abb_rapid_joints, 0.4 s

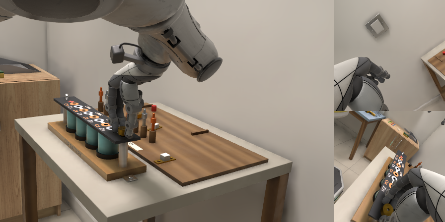R joints 106 92 -116 114 -38 50 108, 469 -261 98, 0 0 -100, 6 100 0, 20, tips 15 32 134, 26 68 135, 7 69 135, -11 46 60. L joints 77 90 -36 125 91 -92 57, 539 341 306, 0 0 -100, -100 0 0, 104, tips 9 10 133, 25 -112 135, 6 -113 135, -11 -113 131. Torso joints 587. Base. Camera 111 -868 343, 58 76 -28, 81 -59 7
T_ROB_R: MoveAbsJ [106.1,91.7,-116.0,114.0,-38.3,50.4,107.7], vmax, fine, tool0;
T_ROB_R: g_MoveTo 20.4;
T_ROB_R: Set_thumb [15.5,31.9,134.0];
T_ROB_R: Set_index [25.8,68.3,134.9];
T_ROB_R: Set_middle [6.7,68.6,134.7];
T_ROB_R: Set_ring [-10.7,46.2,60.5];
T_ROB_L: MoveAbsJ [77.4,90.1,-35.8,125.3,91.3,-91.5,56.6], vmax, fine, tool0;
T_ROB_L: g_MoveTo 103.7;
T_ROB_L: Set_thumb [8.8,10.0,133.1];
T_ROB_L: Set_index [24.9,-112.4,134.9];
T_ROB_L: Set_middle [6.5,-112.6,135.3];
T_ROB_L: Set_ring [-11.3,-113.2,131.3];
Set_torso [587.4];
Set_base [0.0,0.0,0.0];

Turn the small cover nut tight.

T_ROB_R: MoveAbsJ [102.1,77.5,-110.2,101.0,-36.0,81.0,66.5], vmax, fine, tool0;
T_ROB_R: g_MoveTo 22.6;
T_ROB_R: Set_thumb [15.5,30.9,134.0];
T_ROB_R: Set_index [25.8,70.3,134.9];
T_ROB_R: Set_middle [6.7,70.6,134.7];
T_ROB_R: Set_ring [-10.7,45.4,61.0];
T_ROB_L: MoveAbsJ [77.3,90.2,-35.7,125.4,91.4,-91.4,56.6], vmax, fine, tool0;
Set_base [-0.1,-0.3,0.0];
